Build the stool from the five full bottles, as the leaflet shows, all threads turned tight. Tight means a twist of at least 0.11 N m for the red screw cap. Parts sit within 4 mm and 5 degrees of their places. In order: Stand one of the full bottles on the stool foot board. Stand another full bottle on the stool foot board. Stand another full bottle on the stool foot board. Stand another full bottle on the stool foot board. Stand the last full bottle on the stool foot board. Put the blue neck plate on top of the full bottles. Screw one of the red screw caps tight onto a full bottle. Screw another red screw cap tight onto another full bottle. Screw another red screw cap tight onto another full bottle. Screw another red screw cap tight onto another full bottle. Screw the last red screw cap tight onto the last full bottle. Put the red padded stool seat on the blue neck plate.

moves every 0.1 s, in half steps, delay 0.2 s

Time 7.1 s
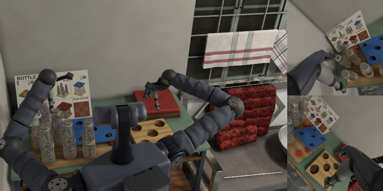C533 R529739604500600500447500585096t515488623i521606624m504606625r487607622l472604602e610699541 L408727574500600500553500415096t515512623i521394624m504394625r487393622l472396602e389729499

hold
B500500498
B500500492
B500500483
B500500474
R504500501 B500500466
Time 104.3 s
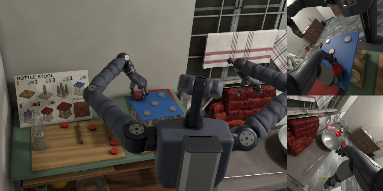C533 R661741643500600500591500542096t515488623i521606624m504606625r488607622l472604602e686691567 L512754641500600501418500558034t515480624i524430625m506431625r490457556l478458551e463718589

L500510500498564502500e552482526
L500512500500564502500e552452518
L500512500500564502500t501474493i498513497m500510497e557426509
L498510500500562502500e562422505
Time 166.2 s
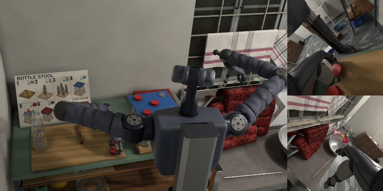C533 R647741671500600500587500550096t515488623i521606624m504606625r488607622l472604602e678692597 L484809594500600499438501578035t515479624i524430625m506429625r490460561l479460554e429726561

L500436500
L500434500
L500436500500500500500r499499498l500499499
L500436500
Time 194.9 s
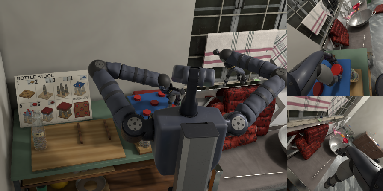C533 R647741671500600500587500550096t515488623i521606624m504606625r488607622l472604602e678691597 L559754620500600500428500431034t515479624i524431625m506430625r490457556l478458551e460696596

L498514500500582500500e491612535
L496514501498588500500e508598536
L498514502498594502500e528572538
L498514500500598502500e547558543
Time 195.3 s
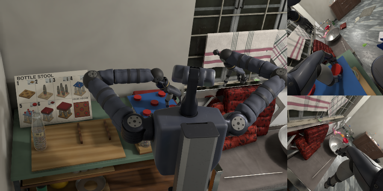C533 R647741671500600500587500550096t515488623i521606624m504606625r488607622l472604602e678691597 L559754620500600501401500486034t515479624i524431625m506430625r490457556l478458551e458714602

L498514500498598500500e561548546
L498514502498598500500e567534543
L498514502500600502500t500474493m500511497e576518541
L500514500500600502500e584502538
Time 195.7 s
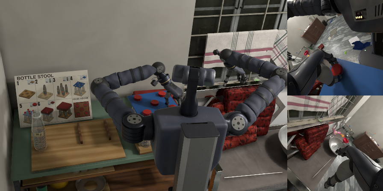C533 R647741671500600500587500550096t515488623i521606624m504606625r488607622l472604602e678691597 L559754620501600500416501555034t515479624i524431625m506430625r490457556l478458551e470724611

L500514502500600502500e584496532
L500514502500600502500e579470523
L500514502500598502500e577444514
L500514502500598502500t503474493m499512496e571426503
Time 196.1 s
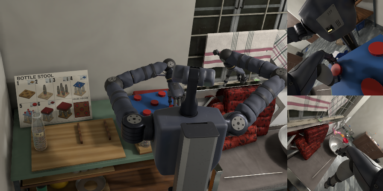C533 R647741671500600500587500550096t515488623i521606624m504606625r488607622l472604602e678691597 L559754620501600500476500597034t514480624i524431625m507430625r490457556l478458551e487720617

L500514500500598500500e569414492
L500514500500598500500e564418485
L498514502500598500500e555446488
L498512502500584502500e540468491
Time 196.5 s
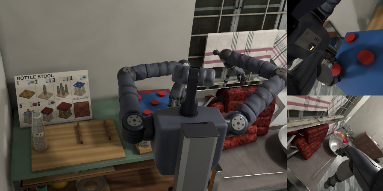C533 R647741671500600500587500550096t515488623i521606624m504606625r488607622l472604602e678691597 L558754620501600500547500588034t516480624i523431625m506430625r490457556l478458551e502703616

L500512502500564502500e526476491
L500514500500538500500t500474493e515486495
L500512500500516500500
hold
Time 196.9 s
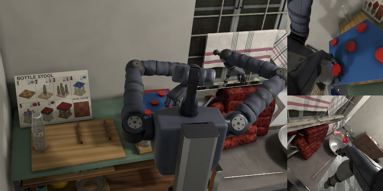C533 R647741671500600500587500550096t515488623i521606624m504606625r488607622l472604602e678691597 L558754620500600500586500550034t516480624i523431625m506430625r490457556l478458551e507696613

hold
L500508500t499476494i499511497m500510497
L500504500t500489498i500505499m500505499
L500500500498498500500t500501500i500499500m499500500e503492496
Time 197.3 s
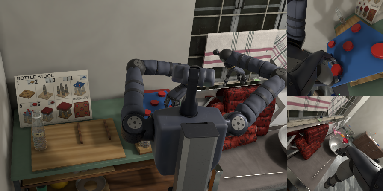C533 R647741671500600500587500550096t515488623i521606624m504606625r488607622l472604602e678691597 L558754620500600500588500547034t516480624i523431625m506430625r490457556l478458551e508696613

L500498500500494500500t501502500i500498500m500499500
L500498498500478500500t501502500i500497500m500497500
L500498498500456500500t501503500i500496500m500496500e486516508
L500498500500430500500t500507500i500490500m500491500r500501502l500501501
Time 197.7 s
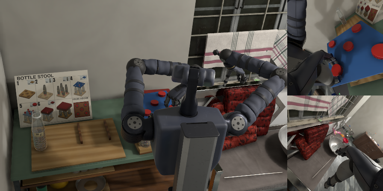C533 R647741671500600500587500550096t515488623i521606624m504606625r488607622l472604602e678691597 L558754620500600500586500551039t515483624i524429625m505428625r490457556l478458551e507695613

L500500500500408500500r500502506l501502506e461508501
L500500500500396500500t499503500m501495500r500501505l500501504e448500494
L500498500500394500500l500501503
L500500500500396498500t500499500r500500502l500500502e418528495
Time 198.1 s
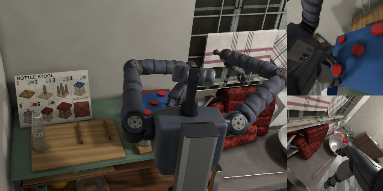C533 R647741671500600500587500550096t515488623i521606624m504606625r488607622l472604602e678691597 L559754620500600500544500590054t515489624i524420625m506420625r490459560l478460554e500697614

L500500500500396498500t500499500r500500502e403554496
L498500502500394498500r500500502l501500502
L498500502500394498500r500500502
L500498498500396500500r500500502l500500502e417476452
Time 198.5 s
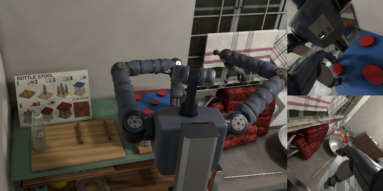C533 R647741671500600500587500550096t515488623i521606624m504606625r488607622l472604602e678691597 L559754620499600500466500594054t515488624i524419625m506419625r490459563l478460557e481704612

L500498498500396500500l500500502
L500500500502396498500r500501501e439444436
L500500500502400498500r500501501
L498498500502418498500e483424438
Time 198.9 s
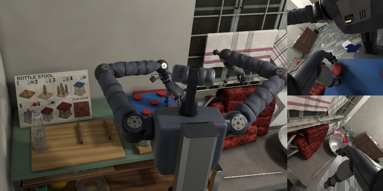C533 R647741671500600500587500550096t515488623i521606624m504606625r488607622l472604602e678691597 L559754620499600499409499541054t515488624i524419625m506419625r490459565l478461559e466696601

L498498498502440498500
L500498498500468498500
hold
hold
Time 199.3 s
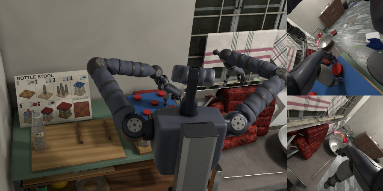C533 R647741671500600500587500550096t515488623i521606624m504606625r488607622l472604602e678691597 L559754620500600500401500487054t515488624i524419625m506419625r490460566l478461560e464683591

hold
Lt500496500i500504500m500504500
L502500498t500495500i500505500m500505500
Lt500495500i500505500m500505500
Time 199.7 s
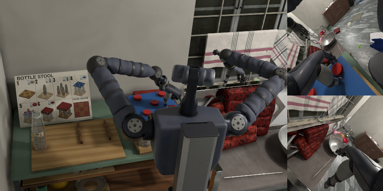C533 R647741671500600500587500550096t515488623i521606624m504606625r488607622l472604602e678691597 L559754620501600499401500486054t515488624i524419625m506419625r490460566l478461560e464683590

Lt500496500i500505500m500505500
Lt500496500i500505500m500505500
Lt500496500i500505500m500505500
Lt500496500i500505500m500505500
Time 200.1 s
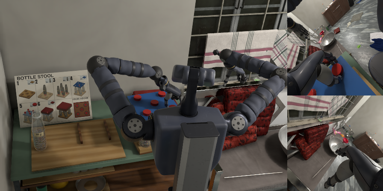C533 R647741671500600500587500550096t515488623i521606624m504606625r488607622l472604602e678691597 L559754620501600499401500486041t515482624i524426625m506426625r490460566l478461560e464683591

L500502500502502502500t500494499i499502499m500502499
L500506500502520500500t501481496i499508498m500508497r500500498l501500498
L498508498500542500500t502469491i498513497m499513495r500500497e492550533
L498508500498566500500t503467489i498515496m499515495r500500497l501500497e503568549
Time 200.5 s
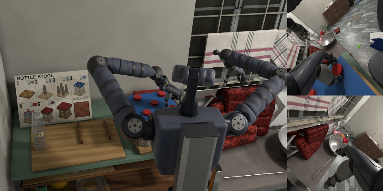C533 R647741671500600500587500550096t515488623i521606624m504606625r488607622l472604602e678691597 L559754620500600500401500489037t515480624i524428625m506429625r490460566l478461560e464685592

L500510500500586502500t503467489i498517496m500516495r500500497e521576561
L500510500500594500500m500517494r500500497l501500498e539570562
L500512498498596500500r500500497l500500498e555554557
L500512498498598502500r500500497l500500498e569540554
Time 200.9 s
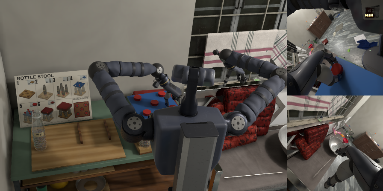C533 R647741671500600500587500550096t515488623i521606624m504606625r488607622l472604602e678691597 L559754620500600501409500540034t515478624i524429625m506429624r490460562l479460556e467700603

L498512498500598502500e577530547
L498512500500596502500m500516495r500499497l500499498e580524539
L498512500500596502500e581520533
L498512500500598502500e578516527
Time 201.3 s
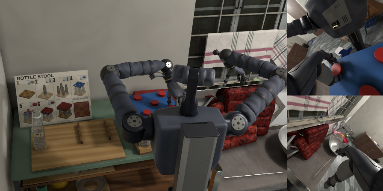C533 R647742671500600500587500550096t515488623i521606624m504606625r488607622l472604602e678691597 L559755620501600500458500591034t515478624i524430625m506430624r490460559l479460554e483706613

L498512500500598502500r499499499l500499498e574510520
L498512500500596502500e568490508
L500514500500596502500e564456494
L498516500500596500500m500515495r500498499e554458492
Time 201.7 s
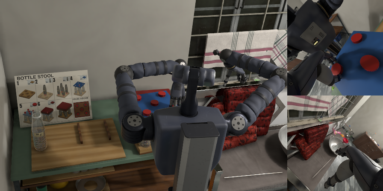C533 R647741671500600500587500550096t515488623i521606624m504606625r488607622l472604602e678691597 L559755620501600500529500596034t515478624i524430625m506430624r490459557l478459552e498706617

L498516500500594500500e540470491
L498518500500578502500e528480493
L498518502500556502500e517486495
L498518502500530500500e509494498
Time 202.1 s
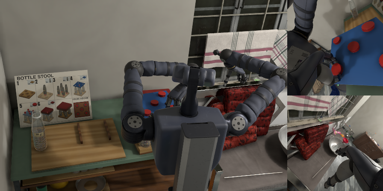C533 R647741671500600500587500550096t515488623i521606624m504606625r488607622l472604602e678691597 L559755620501600500584500555034t516479624i524430625m506430624r490457556l478459551e507697614

hold
hold
hold
L500512500t501482496i499508498m500508498
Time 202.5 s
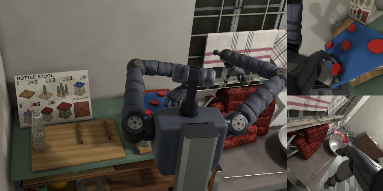C533 R647741671500600500587500550096t515488623i521606624m504606625r488607622l472604602e678691597 L559755620500600500592500538034t516479624i524430625m506430624r490457556l478459551e508696613

L500506500t500499500i500500501m500501500
L498502502t500501500i500498500m500499500e503490496
L498496500500494500500t500502500i500497500m500497500e503486494
L500496498500478500500t500502500i500496500m500496500e498498500
L500498500500458500500t500507500i500493500m500492500r500501502l500501501
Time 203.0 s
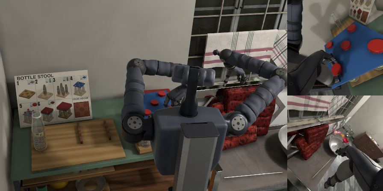C533 R647741671500600500587500550096t515488623i521606624m504606625r488607622l472604602e678691597 L558755620500600500592500539038t516482624i524428625m506429624r490457556l478459551e508694613

L500500502500432500500i500493500m500492501r500504504l501502505e480524510
L500500500500410500500r500501505l501502505
L498500500500400500500t499501500i500497500r500501503l501502504
L498500500500400500500r500499504l500500504
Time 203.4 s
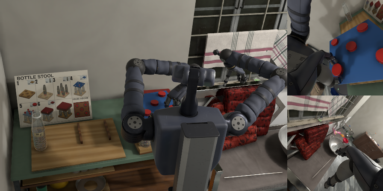C533 R647741671500600500587500550096t515488623i521606624m504606625r488607622l472604602e678691597 L559754620500600500570500572052t516488624i524421625m506420625r490459559l478460554e504698614

L500500500500400500500e435502490
L500500500500400500500r500500503l500500503e423518490
L500498500500398498500r500500502e410534489
L500500500500398498500e404532480
